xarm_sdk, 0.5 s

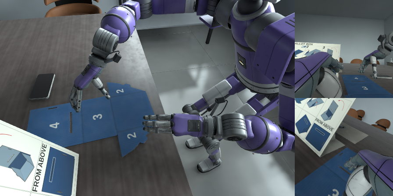R 666 -12 81, -4 28 -96, 98 22 2, 96, tips 15 -12 123, 21 106 124, 4 106 125, -13 107 122. L 472 151 99, 51 -65 -56, -81 -15 -56, 96, tips 15 12 123, 21 -106 124, 4 -106 125, -13 -107 122. Base. Camera 641 478 600, -24 -63 -74, -94 34 2
right.set_servo_cartesian([665.8, -11.9, 80.5, 178.7, -16.1, 102.8])
right.set_gripper_position(850)
right.move_thumb(14.9, -12.1, 123.1)
right.move_index(21.1, 105.7, 124.2)
right.move_middle(4.0, 106.3, 125.3)
right.move_ring(-12.5, 106.7, 121.6)
left.set_servo_cartesian([472.3, 150.8, 99.2, -135.1, -37.6, -110.6])
left.set_gripper_position(850)
left.move_thumb(15.0, 12.0, 123.1)
left.move_index(21.1, -105.7, 124.2)
left.move_middle(4.0, -106.3, 125.3)
left.move_ring(-12.5, -106.9, 121.6)
base.move(0.0, 0.0, 0.0)

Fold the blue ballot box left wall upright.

right.set_servo_cartesian([695.9, -20.5, 49.3, 177.7, -18.9, 105.2])
right.move_thumb(14.9, -12.0, 123.1)
right.move_index(21.1, 105.6, 124.3)
right.move_ring(-12.6, 106.7, 121.6)
left.set_servo_cartesian([424.8, 106.8, 62.1, -124.2, -42.0, -118.4])
base.move(0.0, 0.1, 0.0)
